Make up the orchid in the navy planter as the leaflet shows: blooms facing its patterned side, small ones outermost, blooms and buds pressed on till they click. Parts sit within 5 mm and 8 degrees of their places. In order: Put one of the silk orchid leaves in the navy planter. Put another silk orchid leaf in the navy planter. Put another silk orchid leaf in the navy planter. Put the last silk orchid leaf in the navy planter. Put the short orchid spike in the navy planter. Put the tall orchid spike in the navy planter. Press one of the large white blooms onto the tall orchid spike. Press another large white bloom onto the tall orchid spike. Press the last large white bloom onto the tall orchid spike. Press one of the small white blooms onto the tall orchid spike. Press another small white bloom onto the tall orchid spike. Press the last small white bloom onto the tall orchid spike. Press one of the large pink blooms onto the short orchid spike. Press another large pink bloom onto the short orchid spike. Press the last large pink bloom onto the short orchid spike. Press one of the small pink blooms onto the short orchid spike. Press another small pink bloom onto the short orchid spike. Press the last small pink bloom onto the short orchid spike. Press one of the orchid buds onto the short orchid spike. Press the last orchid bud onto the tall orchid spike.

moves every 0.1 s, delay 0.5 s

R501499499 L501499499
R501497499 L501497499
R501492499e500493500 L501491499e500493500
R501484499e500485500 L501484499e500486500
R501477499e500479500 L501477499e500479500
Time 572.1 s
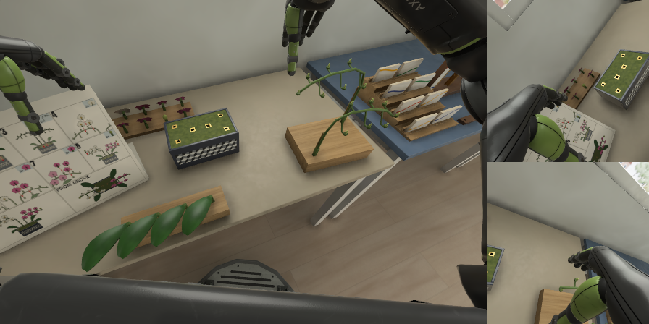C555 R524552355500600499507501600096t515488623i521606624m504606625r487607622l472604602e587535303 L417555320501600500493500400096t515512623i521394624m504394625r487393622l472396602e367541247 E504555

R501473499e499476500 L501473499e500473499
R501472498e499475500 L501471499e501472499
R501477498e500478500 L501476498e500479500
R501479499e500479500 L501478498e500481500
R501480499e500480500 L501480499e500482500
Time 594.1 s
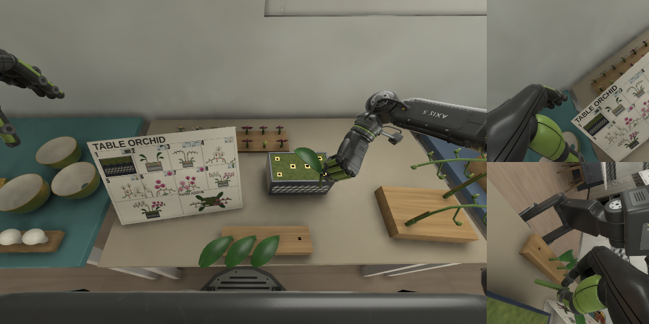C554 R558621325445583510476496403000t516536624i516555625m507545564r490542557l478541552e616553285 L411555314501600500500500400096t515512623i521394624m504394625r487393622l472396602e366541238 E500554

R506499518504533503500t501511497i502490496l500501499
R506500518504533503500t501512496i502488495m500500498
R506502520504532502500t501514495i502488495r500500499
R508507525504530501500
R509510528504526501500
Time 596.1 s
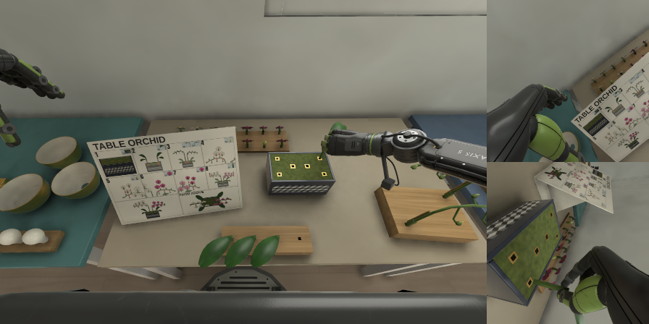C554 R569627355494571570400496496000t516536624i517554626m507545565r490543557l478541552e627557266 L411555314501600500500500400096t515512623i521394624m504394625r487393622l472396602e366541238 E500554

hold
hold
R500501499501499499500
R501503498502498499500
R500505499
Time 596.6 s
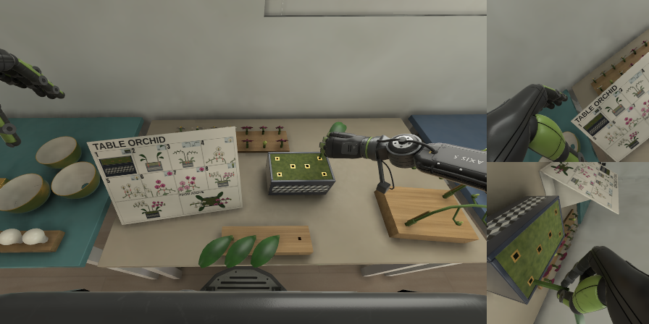C554 R569628355498568574400500497000t516536624i517554626m507545565r490543557l478541552e627557266 L411555314501600500500500400096t515512623i521394624m504394625r487393622l472396602e366540238 E500554

R499505501
R498504502
R500503501
R500502500
hold
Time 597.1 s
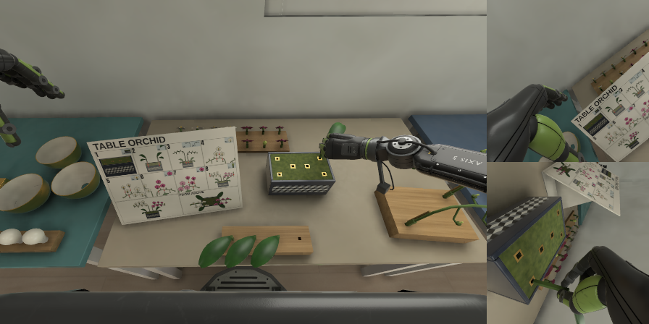C554 R569629355497567574400501495000t516536624i517554626m507545565r490543557l478541552e627558265 L411555314501600500500500400096t515512623i521394624m504394625r487393622l472396602e366540238 E500554

R500499499
hold
hold
hold
hold
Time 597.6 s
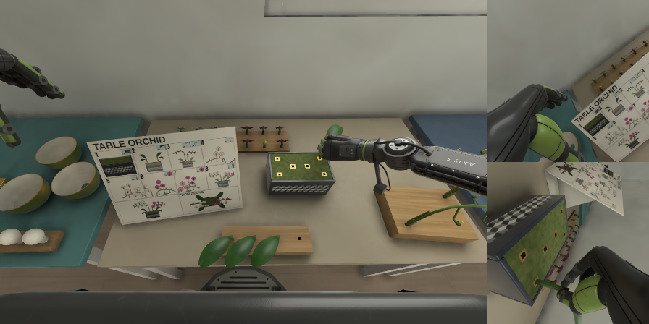C554 R569631356497567574400501495000t516536624i517554626m507545565r490543557l478541552e626560266 L411555314501600500500500400096t515512623i521394624m504394625r487393622l472396602e366540238 E500554

R499498499
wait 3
R500501498503499500500
R500504497505499500500
R501511496
R501515498502501500500
R500516499
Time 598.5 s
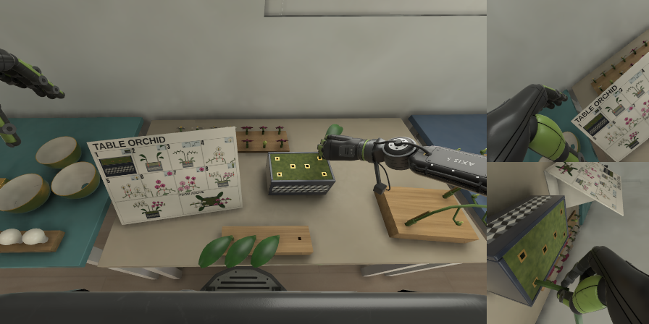C554 R568631356497567574400501495000t516536624i517554626m507545565r490543557l478541552e626560267 L411555314501600500500500400096t515512623i521394624m504394625r487393622l472396602e366540238 E500554

R500515499
R500511499
R500508500t500505498i500496498
Rt500502499i500499499
Rt500499500i500501500
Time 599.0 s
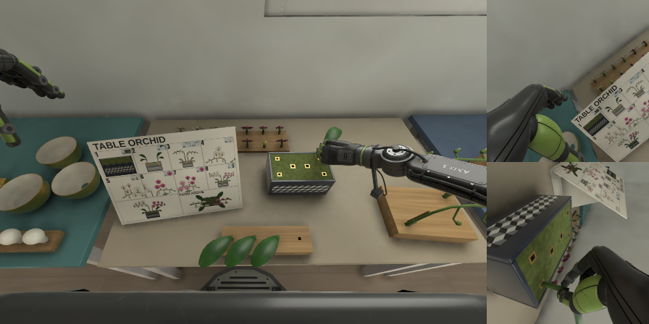C554 R568636355497563577400501495000t516536624i517554626m507545565r490543557l478541552e626565265 L411555314501600500500500400096t515512623i521394624m504394625r487393622l472396602e366541238 E500554

Rt500497500i500503500
Rt500495500i499505500
Rt500491500i499511500m500498503r500500502l500499503
Rt500493500i499509500m500499505r500497504
Rt499497500m499500505r500499503
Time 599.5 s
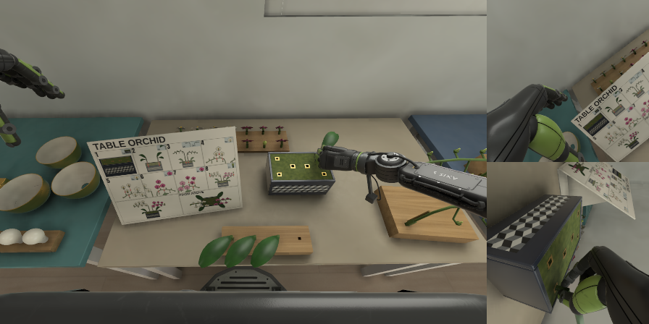C554 R568641355497563578400501495000t516536624i516554625m507545565r490543557l478541552e625569265 L411555314501600500500500400096t515512623i521394624m504394625r487393622l472396602e366541238 E500554

R500498498m499501504r500499502l501498503
R500494493t500501500m499501503r500500502l501498503
R500490487t500501500m500500502
R500486481m500500502r500500502l500500502
R498484476500498500500m500500502r500500502
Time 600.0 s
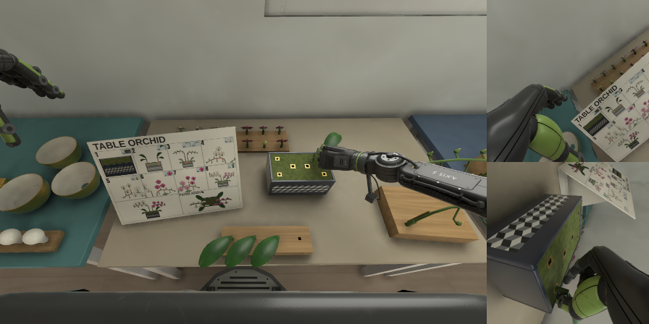C554 R568641355497563578400501495011t516528624i516564625m507543567r490542559l478540554e625570265 L411555314501600500500500400096t515512623i521394624m504394625r487393622l472396602e366541238 E500554

R492488471498489500500m500500502r500500502
R486493471496480500500r500500502l500501501
R486497476495473499500r500500502
R488499482495468498500
R489500485495466498500r500499501
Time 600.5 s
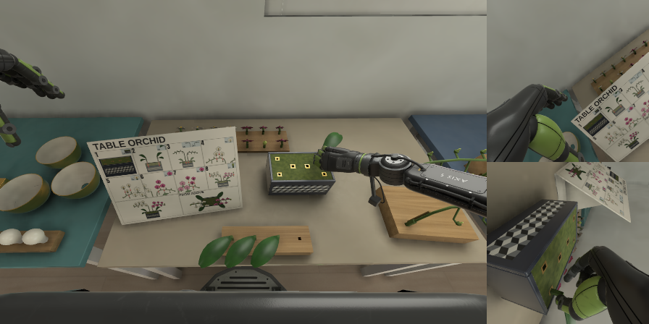C554 R568638350497563578400501495012t515528624i515566625m506544572r490541563l479538558e627566261 L411555314501600500500500400096t515512623i521394624m504394625r487393622l472396602e366540238 E500554

R489499487495466498500
R488500487495466497500
R488500487495466496500e482501535
R487500486496466495500
R486499487497467495500
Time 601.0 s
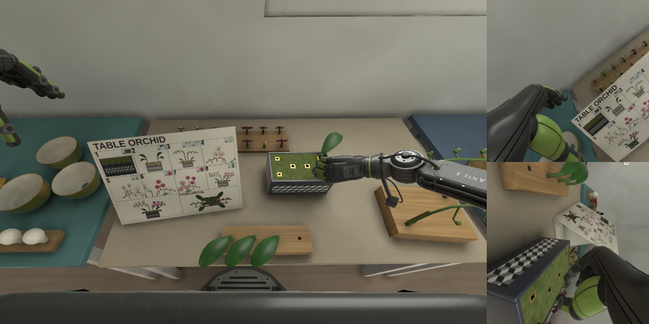C554 R562634338474567570407501465012t515528624i515566625m506544574r490541565l478539559e628562261 L411555314501600500500500400096t515512623i521394624m504394625r487393622l472396602e366541238 E500554

R486499486497467495500
R486499486498466494500
R485499486499466494500
R485500487499467494500
R485500486500467494500
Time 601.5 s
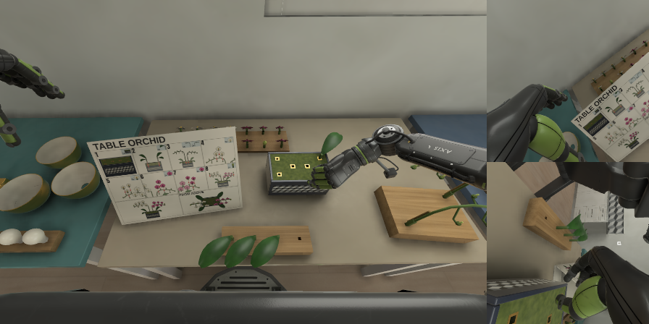C554 R554635328442575533450500413012t515528624i515566625m506544574r490540566l478539559e620564276 L411555314501600500500500400096t515512623i521394624m504394625r487393622l472396602e366540238 E500554

R484500485501467494500e469495526
R484500484502467494500e468494524
R484500485502467495500e468495521
R484500485502467495500
R484500483503467495500
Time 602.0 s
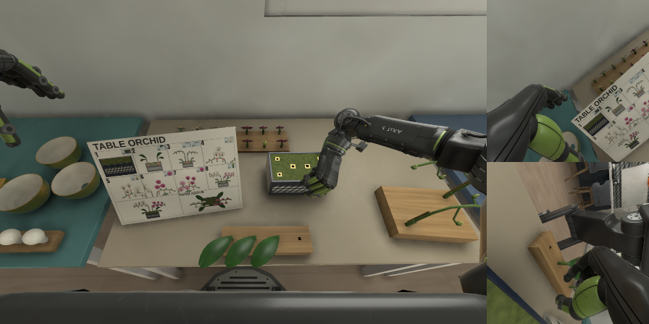C554 R547635319442581493510498401012t515528624i515566625m506544574r490540566l478539559e607564292 L411555314501600500500500400096t515512623i521394624m504394625r487393622l472396602e366541238 E500554

R484500483504467496500
R484500483505467497500e466488515
R485501483505467497500e465483514
R485501481505468497500
R482504476505470498500
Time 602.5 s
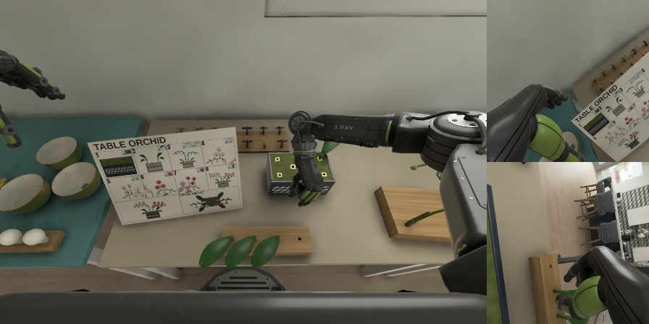C554 R539636311464587465566497425012t515528624i515566625m506544574r490540566l478539559e590562304 L411555314501600500500500400096t515512623i521394624m504394625r487393622l472396602e366541238 E500554

R480507473504474499500
R485511477502484500500
R492512484
R498508492
R501503497
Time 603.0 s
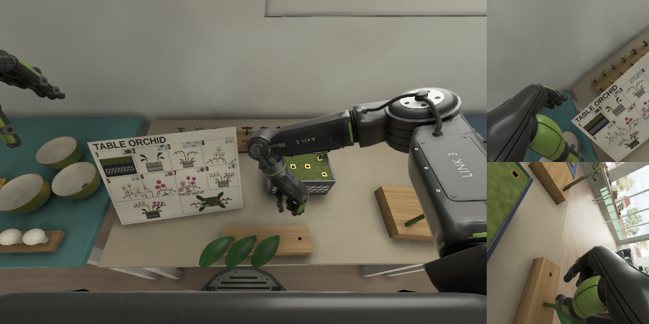C554 R532637303491591459596496471012t515528624i515566625m506544574r490540566l478539559e573557312 L411555314501600500500500400096t515512623i521394624m504394625r487393622l472396602e366541238 E500554

R501500499
hold
R501500498
R502505496501500501500
R504512494
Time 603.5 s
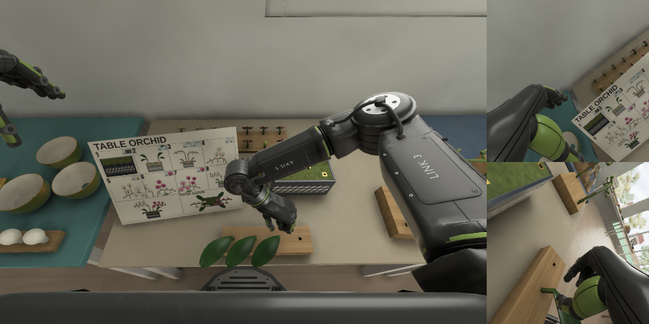C554 R525642292505593463600496502012t515528624i515566625m506544574r490540566l478539559e562561313 L412555314501600500500500400096t515512623i521394624m504394625r487393622l472396602e366540238 E500554

R504516492501500501500
R503517492
R502515493
R502512493
R501507496
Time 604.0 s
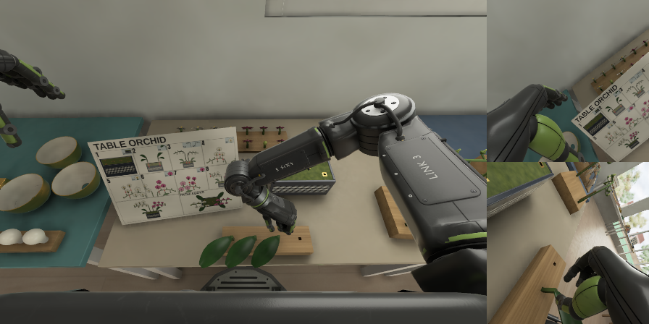C554 R526643292504593463600496502012t515528624i515566625m506544574r490540566l478539559e562562313 L411555314501600500500500400096t515512623i521394624m504394625r487393622l472396602e366541238 E500554

hold
hold
Rt500504500i500496500
hold
Rt500504500
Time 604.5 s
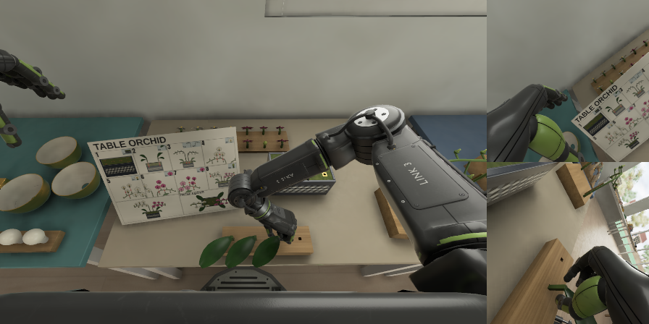C554 R526651288503593464600497502012t515528624i515566625m506544574r490540566l478539559e562567312 L411555314501600500500500400096t515512623i521394624m504394625r487393622l472396602e366541238 E500554

Rt500504500i500496500
R501499499t500504500i500496500
Ri500496500
Rt500504500i501496500
Rt500504500i500501500
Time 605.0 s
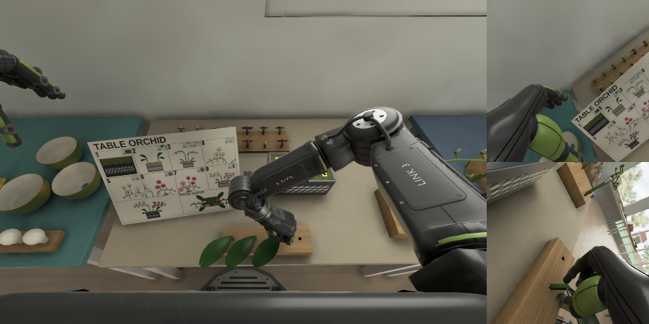C554 R526652288503593464600497502007t515531624i516563625m506544574r490540566l478539559e561568312 L411555314501600500500500400096t515512623i521394624m504394625r487393622l472396602e366541238 E500554

Rt499502499i500498499
Rt500507497i501491497m500500499r500501498l501500499
Rt500512496i502485495m500500497r500500497l501500497
Rt501514495i503484494
Rm500500497r500500497
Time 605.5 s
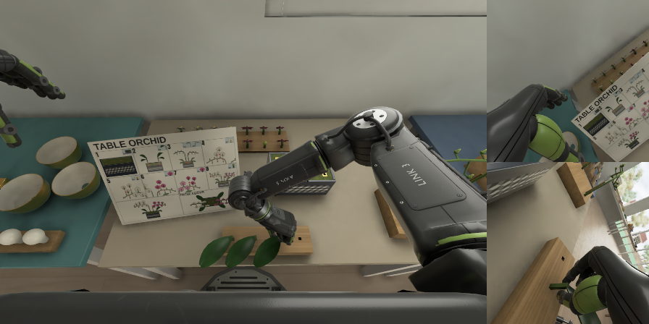C554 R527652288503593464600497502001t516535625i516559626m506544574r490540566l478539559e561568312 L411555314501600500500500400096t515512623i521394624m504394625r487393622l472396602e366541238 E500554

Rt500509497i502487496m500500497r500500497l501501498
R500498499t500503499i501492498m500500497l501501498
R500494499m500500497r500500497l500501498
R500488499m500500497l500500498
R500481498i501493497m500500497r500500497l500500498
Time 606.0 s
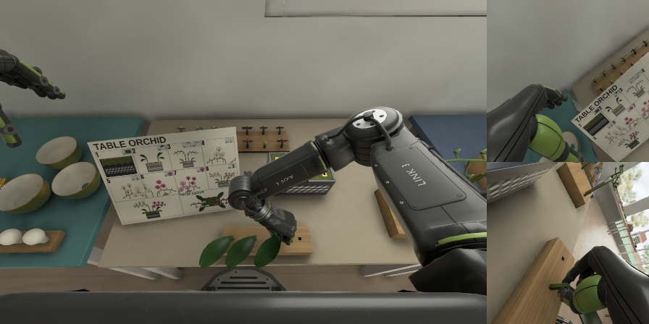C554 R527652288503593464600497502000t516539623i516557625m506544571r490540563l479539557e561568312 L411555314501600500500500400096t515512623i521394624m504394625r487393622l472396602e366541238 E500554

R500477498
R500479498t499506498m500500497r500501498l500501498
R500485499
R501491499
Rm500501499r499501499l500501499
